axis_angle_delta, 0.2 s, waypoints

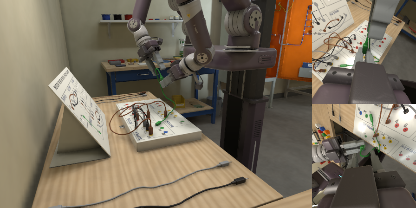R 340 18 1070, -29 49 -82, 42 -71 -57, 40. L 328 61 1019, 42 -70 -58, -86 -51 0, 12. Base. Camera 635 876 1210, -29 -90 -31, -95 32 -3

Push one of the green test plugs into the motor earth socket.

right position: -0.1 0.7 0.2; rotation: -0.84 -0.55 -0.07 4.6; gripper: 4.0
left position: 0.0 0.0 0.0; gripper: 0.0
base: 0.0 0.0 0.0
